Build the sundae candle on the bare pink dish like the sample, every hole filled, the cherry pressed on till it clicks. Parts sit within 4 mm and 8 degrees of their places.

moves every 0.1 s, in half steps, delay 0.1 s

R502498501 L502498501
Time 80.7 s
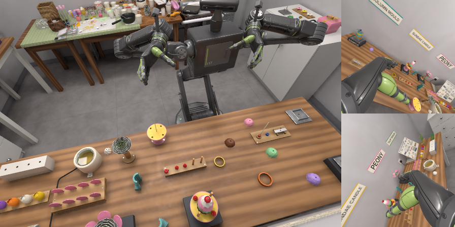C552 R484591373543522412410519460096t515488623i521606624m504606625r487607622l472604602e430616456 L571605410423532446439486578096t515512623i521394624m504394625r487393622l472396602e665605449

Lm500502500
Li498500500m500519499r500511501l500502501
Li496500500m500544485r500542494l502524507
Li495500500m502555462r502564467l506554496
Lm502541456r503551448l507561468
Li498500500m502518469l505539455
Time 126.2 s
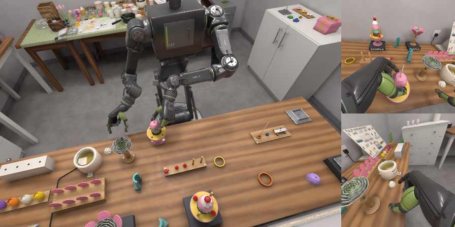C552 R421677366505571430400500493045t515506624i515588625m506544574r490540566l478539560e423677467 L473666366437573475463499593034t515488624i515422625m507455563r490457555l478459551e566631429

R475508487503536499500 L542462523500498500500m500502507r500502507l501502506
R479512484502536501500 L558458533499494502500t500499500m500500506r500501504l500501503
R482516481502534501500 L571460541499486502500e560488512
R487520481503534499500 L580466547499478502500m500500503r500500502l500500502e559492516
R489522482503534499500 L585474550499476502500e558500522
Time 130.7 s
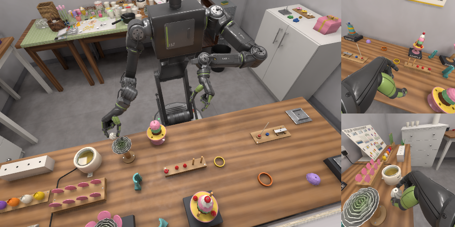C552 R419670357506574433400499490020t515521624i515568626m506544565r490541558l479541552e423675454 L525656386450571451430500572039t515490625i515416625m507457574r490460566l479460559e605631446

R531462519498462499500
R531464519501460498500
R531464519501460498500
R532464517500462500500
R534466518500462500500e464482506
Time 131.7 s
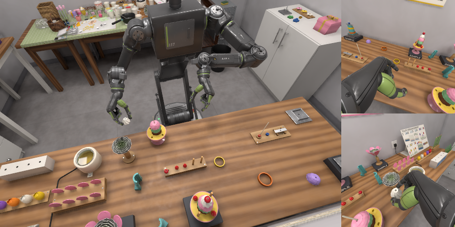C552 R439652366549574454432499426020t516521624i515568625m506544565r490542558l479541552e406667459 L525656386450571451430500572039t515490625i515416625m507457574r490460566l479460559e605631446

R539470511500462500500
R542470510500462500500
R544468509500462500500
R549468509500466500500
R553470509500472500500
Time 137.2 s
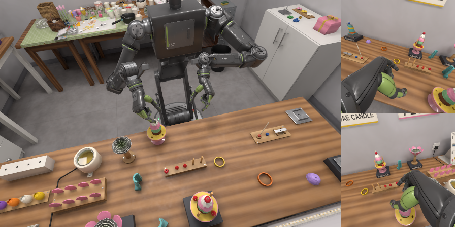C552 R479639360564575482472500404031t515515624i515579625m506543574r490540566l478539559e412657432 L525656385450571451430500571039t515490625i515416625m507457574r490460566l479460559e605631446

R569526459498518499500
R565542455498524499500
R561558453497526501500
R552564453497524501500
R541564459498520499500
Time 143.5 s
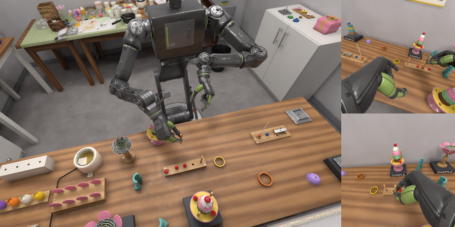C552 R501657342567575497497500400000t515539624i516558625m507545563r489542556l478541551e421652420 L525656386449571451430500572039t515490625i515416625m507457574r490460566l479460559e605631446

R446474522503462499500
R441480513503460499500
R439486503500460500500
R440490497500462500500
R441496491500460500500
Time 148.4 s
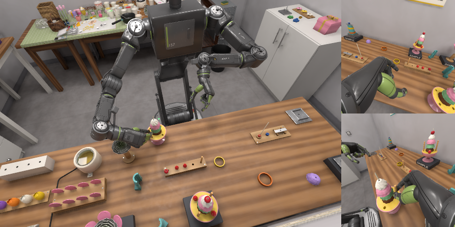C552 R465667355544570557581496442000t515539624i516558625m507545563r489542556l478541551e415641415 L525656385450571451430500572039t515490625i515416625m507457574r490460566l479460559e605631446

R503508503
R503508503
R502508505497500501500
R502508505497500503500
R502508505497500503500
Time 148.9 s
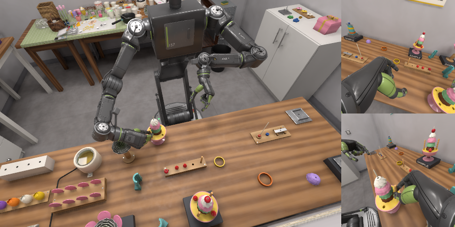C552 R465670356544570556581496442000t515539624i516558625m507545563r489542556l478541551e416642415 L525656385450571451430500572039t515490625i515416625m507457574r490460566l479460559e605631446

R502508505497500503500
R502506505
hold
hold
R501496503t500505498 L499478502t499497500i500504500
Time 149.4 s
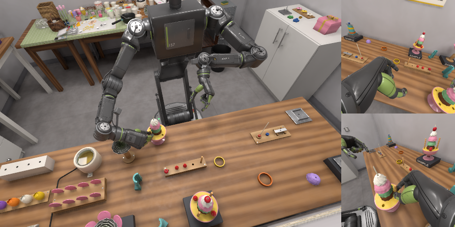C552 R465672356543572555581496442000t515539624i516558625m507545563r489542556l478541551e415643416 L525656386450571451430500572039t515490625i515416625m507457574r490460566l479460559e605631446

Rt500502499i500497499 L497456503t499489500i500512500e498476486
Rt500499500i500501500 L493434506t500489500e495462478
R500494500t501498500i500503500 L492424507t500490500i500505500e491460476
R494482493t500496500i499505500 L492434507t500497500i500504500e489470480
R488468483t500484500i499515500m500498503r500500503l500500502 L495452506t500497500e491476485
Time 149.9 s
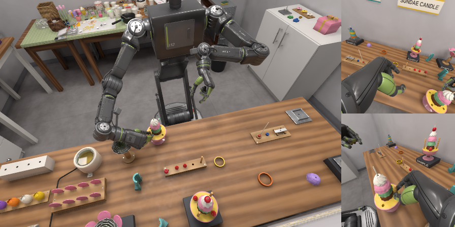C552 R465671356543572555581496442000t515537624i516560625m507545563r489542556l478541551e415643416 L523641386449571451430500571022t515479625i515427625m507457574r490460566l479460559e603624442

R485462480500504500500t500482500i499515500m500499503r500499504l500499503 L498474505t501498499i501506499
R486458483500508500500m500499507r501497504l501498506 Lt500499500i500501500
R484456486500516500500m500499507r500499505
R485452489502524501500m500500506r500499505l500500503
R486446492502530501500m500500504r500501503l500500502
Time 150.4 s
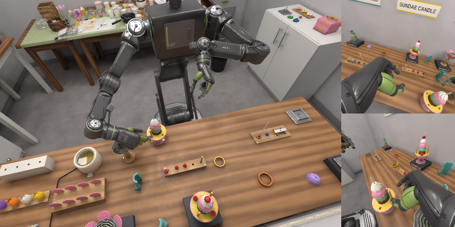C552 R460661350547572551576496435025t515519624i515575625m507543571r490540562l479539557e414638413 L522637386449571451430499572019t515477625i515430625m507457574r490460566l479460559e602621440

R488440492502534501500r500500502l500500502e456492524
R494440493502534501500r500500502
R501450494502530501500l501500501
R512468492502524501500
R521486492500518500500
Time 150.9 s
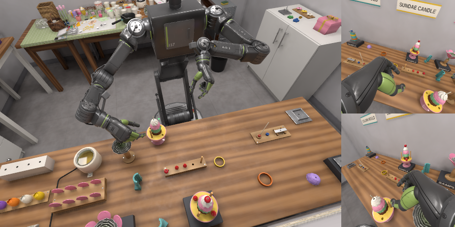C552 R459647347560571537554498416026t515518624i515575625m507543574r490540566l479539559e404637419 L522637387449571451430500572019t515477625i515429626m507457574r490460566l479460559e602621440

R527498493500512500500
R528506495500508500500
R518506499
hold
R503496503
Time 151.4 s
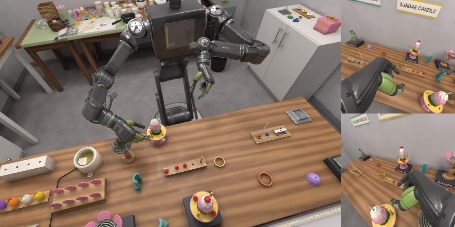C552 R465648345563571532547499412026t515518624i515575625m507543574r490540566l479539559e405638420 L522637386449571451430499571019t515477625i515429626m507457574r490460566l479460559e602621440

hold
hold
hold
hold
R501498503
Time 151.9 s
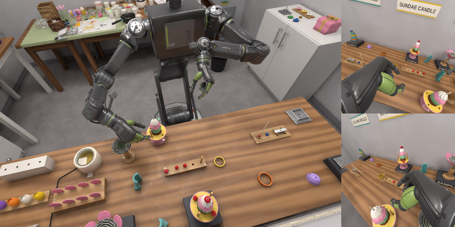C552 R465648345563571532547498412026t515518624i515575625m507543574r490540566l479539559e405638420 L522637386449571451430500572019t515477625i515429626m507457574r490460566l479460559e602621440

hold
B500498500
B500490500
B499479500
B499469501
L489498500 B499460501
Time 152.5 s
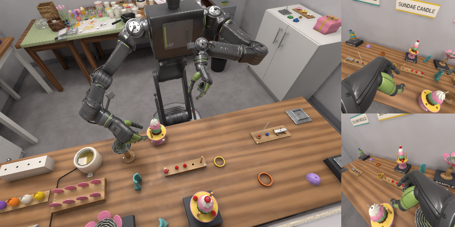C552 R461647344562572532547499412026t515518624i515575625m507543574r490540566l479539559e401638419 L518637386449571451430499571019t515477625i515429626m507457574r490460566l479460559e598621439

B499453501
B499447501
B499445501
B499445501
B498447501
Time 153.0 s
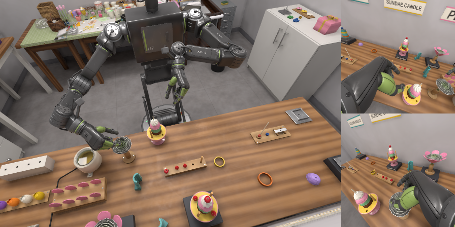C552 R433648337563571532547498412026t515518624i515575625m507543574r490540566l479539559e376638413 L491637379450571451430500571019t515477625i515429626m507457574r490460566l479460559e573621434

B498450501
B499457501
B500465501
B499474500
B499485500
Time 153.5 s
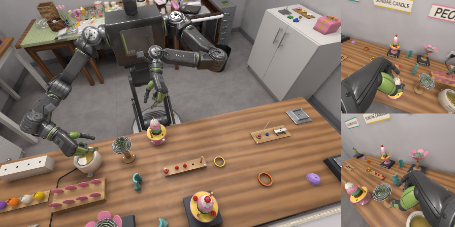C552 R410648332563571532548498412026t515518624i515575625m507543574r490540566l479539559e352638407 L468637374450571451429500571019t515477625i515429626m507457574r490460566l479460559e549621429

hold
hold
hold
hold
hold
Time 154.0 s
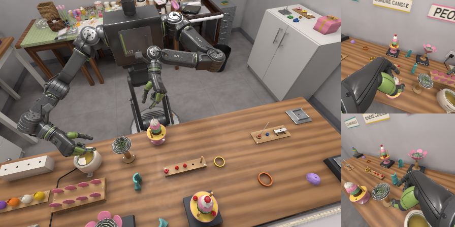C552 R410647332562571532548498412026t515518624i515575625m507543574r490540566l479539559e348638406 L467637374450571451429499571019t515477625i515429626m507457574r490460566l479460559e546621428

hold
hold
hold
hold
hold
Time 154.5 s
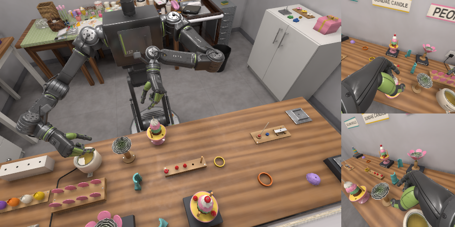C552 R408648331562571532547498412026t515518624i515575625m507543574r490540566l479539559e348638406 L466637373450571451430500571019t515477625i515429626m507457574r490460566l479460559e545621428

L518500495
L536504483
L561506473
L578510463
L589512459497498501500e550496554
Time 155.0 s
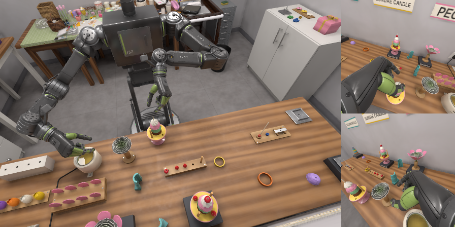C552 R408648331562571532548498412026t515518624i515575625m507543574r490540566l479539559e348638406 L475638369450571451430499571019t515477625i515429626m507457574r490460566l479460559e551621433

L592516456497494501500e545496551
L587524458499494502500e536502547
L584534459499494502500e530508544
L583542463497494501500e524512539
L579550466497494501500e517516534
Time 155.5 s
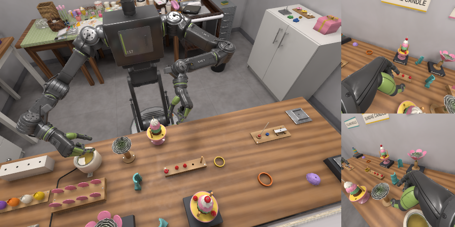C552 R409648331562571532548498412026t515518624i515575625m507543574r490540566l479539559e348638406 L499646356451570448427499568019t515477625i515429626m507457574r490460566l479460559e562621446

L577556465497494503500e511518529
L574562468497494503500e505520522
L570568470497494501500e502522516
L569570470497494501500
L563570467497494501500
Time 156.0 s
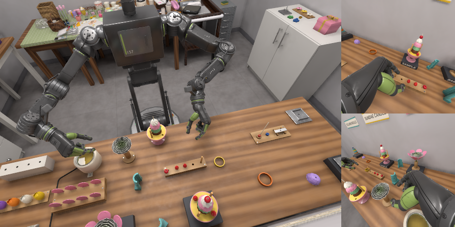C552 R409648331562571532548498412026t515518624i515575625m507543574r490540566l479539559e348638406 L517661347453569445424499565019t515477625i515429626m507457574r490460566l479460559e565626453

L557574467499494502500
L543570464499496502500
L528566462497496501500e471526472
L508552464e467524467
L490540469
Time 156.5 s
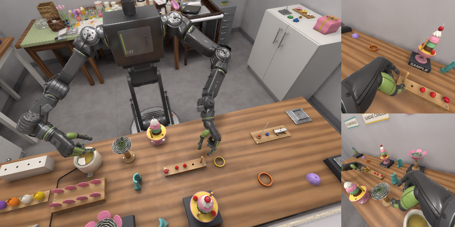C552 R409648331562571532548498412026t515518624i515575625m507543574r490540566l479539559e348638406 L531683336454567442421499562019t515477625i515429626m507457574r490460566l479460559e560634451

L482528477
L482520481
L490510489
hold
hold
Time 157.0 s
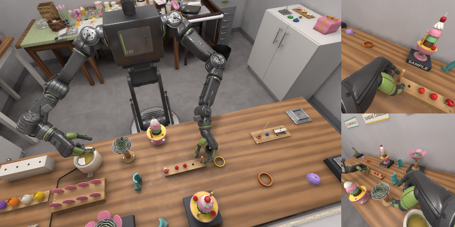C552 R409648331562571532548498412026t515518624i515575625m507543574r490540566l479539559e348638406 L527689331454567442421499561019t515477625i515429626m507457574r490460566l479460559e553638445

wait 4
L502500501t500494500i500506500
L503502497
L502502496t500494500i500506500
Lt500495500i500506500
Lt500495500i501506500
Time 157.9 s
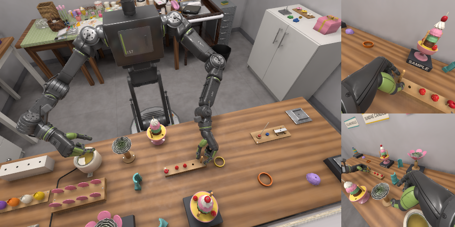C552 R409648331562571532548498412026t515518624i515575625m507543574r490540566l479539559e348638406 L527690330454567442421499561011t515472625i515435626m507457574r490460566l479460559e552639444

Lt500495500i501506500
Lt500495500i501506500
Lt500495500
Lt500496499i500505499
R504498502 Lt500491497i501509497m500500497r500500497l500500498
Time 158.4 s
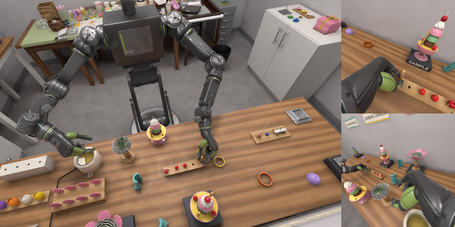C552 R409648331562571532548498412026t515518624i515575625m507543574r490540566l479539559e348638406 L527690330454567442421499561000t515465625i516443626m507457574r490460566l479460559e552639444

R520500500 Lt501491497i502510497
R543504497499502502500 Lm500500497r500500497l501500497
R569510494498506504500 Lm500500497r500500497
R589514492498508504500 L501496503m500500497l501500498
R601516491498512505500 Lm500500497r500500497l500500498
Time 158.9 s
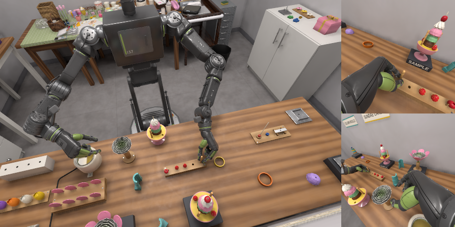C552 R415649330562572532547499412026t515518624i515575625m507543574r490540566l479539559e352639404 L527690330454567442421499561000t515463624i517445626m507457571r490460563l479460557e552639444

R603516490497514507500 L501494503
R605520491497514507500 L501482503m500500497r500500497l500500498
R601524491499516508500 L501468503
R598530492499516508500 L497458507m500500497r500499498l500499498
R598536492497516507500 L489454515
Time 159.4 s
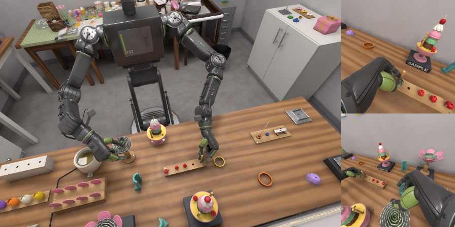C552 R444655326561576523535500406026t515518624i515575625m507543574r490540566l479539559e366643399 L527686330454567442421499561000t515463624i517445626m507457566r491460558l479460554e554637444

R596540491497514507500 L471456535e522482514
R597544494497514507500 L452458557500498500500m500499498r499499499l500499499
R593544494497516507500 L439468576500496500500
R588548494497516507500 L431474585500494500500
R586554495498514505500 L427480588500490500500m500499500r500499499l500499499e504514520
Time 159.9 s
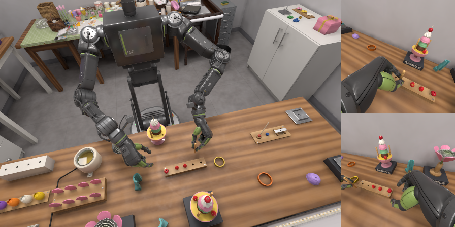C552 R471667322558580513522500402026t515518624i515575625m507543574r490540566l479539559e386646395 L519676341455567441420500560000t515463624i517445626m507456563r490458557l478459552e559635450

R585560497498512505500 L426482590502490501500
R572558497498510505500 L429482589502490501500
R556556501 L427482592500490500500e484526502
R536544503 L428484590500492500500e476528494
R520534505 L426484590500492500500e469532486
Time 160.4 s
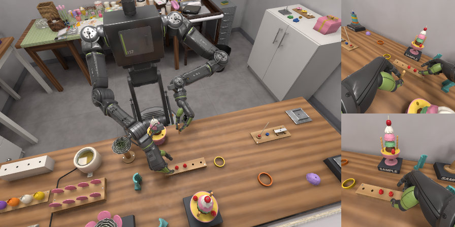C552 R492683321555583507513500401026t515518624i515575625m507543574r490540566l479539559e408645397 L501670365461567437415499552000t515463624i517445626m507455563r490458556l478458551e558640454

R507518503 L431490581501492498500t503491498r500499500e461538480
L435494565501494498500e455536478
L448504538500496500500
L463510514
hold
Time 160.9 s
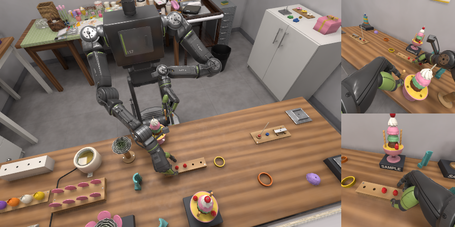C552 R495688321555583507513500401026t515518624i515575625m507543574r490540566l479539559e412645398 L484668383465567434411500547000t516463625i517445626m507455563r490457556l478458551e549649450

hold
L497498501
hold
hold
hold
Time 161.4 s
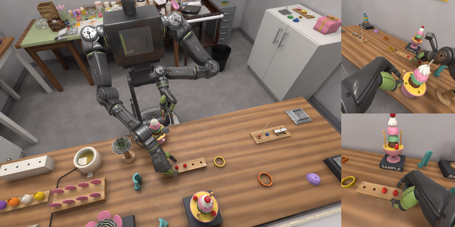C552 R495688321555583507513500401026t515518624i515575625m507543574r490540566l479539559e412645398 L482670383466567434411500546000t516463625i517445626m507455563r490457556l478458551e547650449

L499498502
Lt501492497
hold
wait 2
R497496503
R495496502 L496498500
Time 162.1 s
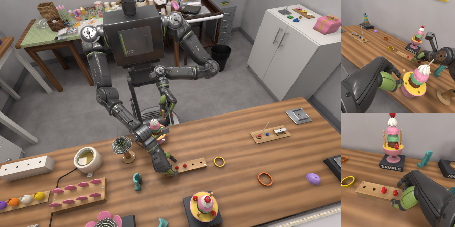C552 R495688321555583507513500401026t515518624i515575625m507543574r490540566l479539559e412645398 L482670383465567434411500546000t516463624i517445626m507455563r490457556l478458551e547650449

hold
hold
R497498501
hold
L496500498
L489502486495500502500
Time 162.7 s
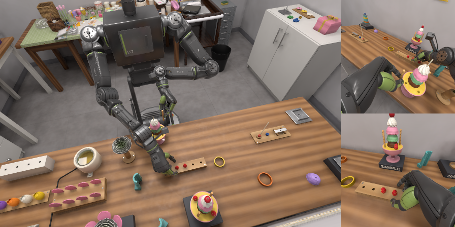C552 R495688321555583507513500401026t515518624i515575625m507543574r490540566l479539559e412645398 L482670383466567434411500546000t516463624i517445626m507455563r490457556l478458551e547651449

L482504472491500505500
L481506469491500505500
L485504476492500503500
L491500487495500502500e495498491
hold
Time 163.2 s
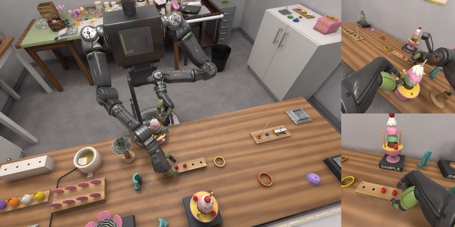C552 R495688321555583507513500401026t515518624i515575625m507543574r490540566l479539559e412645398 L478671377464562431411500547000t516463624i517445626m507455563r490457556l478458551e543652447

hold
hold
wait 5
L499500502
L499502502498500499500
L499504502
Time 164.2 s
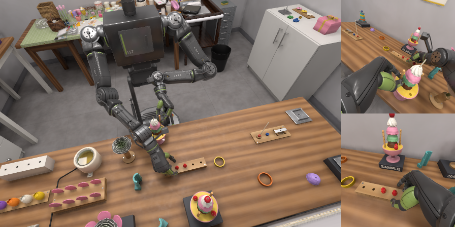C552 R495688321555583507513500401026t515518624i515575625m507543574r490540566l479539559e412645398 L478671376463561430411500546000t516463624i517445626m507455563r490457556l478458551e543652447

L499504502
L499506502
L499510502
L497510501501500498500
L497510501
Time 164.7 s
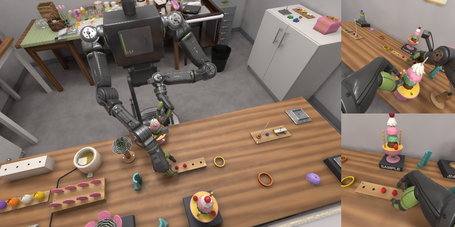C552 R495688321555583507513500401026t515518624i515575625m507543574r490540566l479539559e412645398 L478673376463561430411501546000t516463624i517445626m507455563r490457556l478458551e543653447

L497508501503500497500
L498508499
L498508499503500497500
L497506501
hold
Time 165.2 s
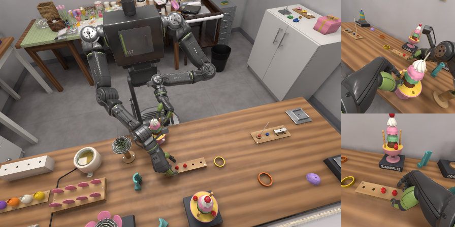C552 R495688321555583507513500401026t515518624i515575625m507543574r490540566l479539559e412645398 L478676376465564431411502547000t516463624i517445626m507455563r490457556l478458551e542653447

hold
hold
R503504503t500506500i500494500 Lt500494498i500507497
R507510503t500512500i500488500 Lt500498499i500502499
R507508503i501488500 L499496502t500501500i500499500
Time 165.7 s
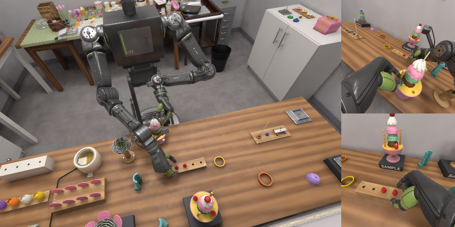C552 R495688321555583507513500401024t515519624i515574625m507543574r490540566l479539559e412645398 L478677376465564431411501546000t516463624i517445626m507455563r490457556l478458551e542653447

R503504503t500511500i501488500 L500494504t500503500i500497500
Rt500503500i501495500 L505486513t501505500i500495500
Rt500503500i500496500 L512478523t500517499i499482499m500502503r500502503l501502502
Rt500503498i500495498 L526476525t500516500i499482500m500501503r500503504l501503504e531482514
Rt500508497i501490496m500500498r500500497l500500498 L545478522i499487500m500501507r500502506l500502504e545474522
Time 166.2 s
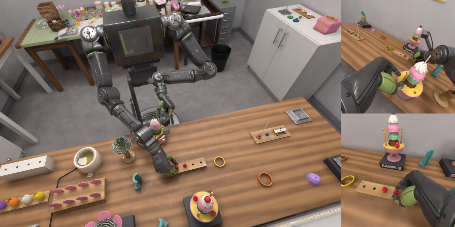C552 R496690321555583507513500401007t515531625i516562626m507543574r490540566l479539559e414645398 L480673379465564432412501547015t516474624i516433625m507456564r490458558l478459552e544653448

Rt501513496i503486495m500500497 L569484514503500499500t499504500m499500506e560464538
Rm500500497r500500497l501500497 L588492505505502498500m499500506l500500502e570454554
Ri502487496m500500497r500500497 L596498495505502498500m500500505r500500502e570446558
R499496502m500500497l501501498 L598504487505502498500m500500503r500500502l500500502e562446557
R497482501m500500497r500500497l500500498 L595506475505502498500r500500502e547450547
